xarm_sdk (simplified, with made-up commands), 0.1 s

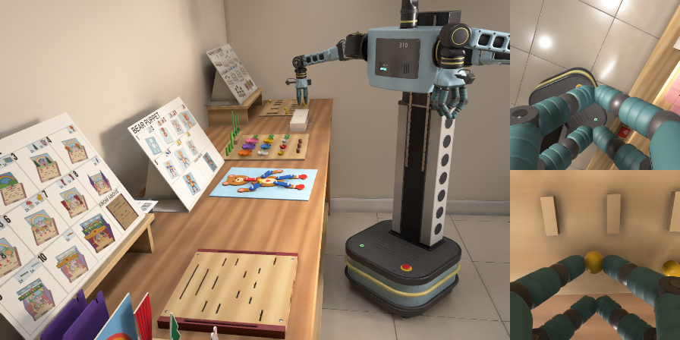R -62 -736 818, -2 2 -100, -74 -68 0, 11, tips 19 -14 131, 19 13 131, -19 7 130, -19 -6 130. L 339 352 1005, 0 0 -100, 91 -41 0, 0, tips 19 6 130, 19 -7 130, -19 -8 131, -19 5 131. Base. Camera 1499 1016 1343, -53 -77 -37, -81 59 -7
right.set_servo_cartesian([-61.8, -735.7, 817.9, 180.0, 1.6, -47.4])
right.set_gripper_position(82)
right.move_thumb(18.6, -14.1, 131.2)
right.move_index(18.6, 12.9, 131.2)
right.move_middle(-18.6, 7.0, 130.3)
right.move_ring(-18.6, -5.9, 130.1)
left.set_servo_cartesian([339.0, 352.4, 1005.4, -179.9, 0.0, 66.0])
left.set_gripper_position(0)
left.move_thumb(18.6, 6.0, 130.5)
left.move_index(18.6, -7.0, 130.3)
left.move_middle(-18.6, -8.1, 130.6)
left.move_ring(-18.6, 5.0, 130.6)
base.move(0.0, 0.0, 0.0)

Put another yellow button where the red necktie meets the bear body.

right.set_servo_cartesian([-61.1, -735.4, 855.5, 180.1, 1.6, -47.4])
right.set_gripper_position(0)
right.move_thumb(18.6, -9.3, 129.7)
right.move_index(18.6, 6.1, 128.4)
right.move_middle(-18.6, 3.4, 128.2)
right.move_ring(-18.6, -2.0, 128.3)
left.set_servo_cartesian([339.0, 352.7, 1005.3, -179.9, 0.0, 66.0])
left.move_thumb(18.6, 3.4, 129.7)
left.move_index(18.6, -3.2, 129.0)
left.move_middle(-18.6, -4.9, 129.4)
left.move_ring(-18.6, 1.3, 129.4)
base.move(0.0, -0.2, 0.0)
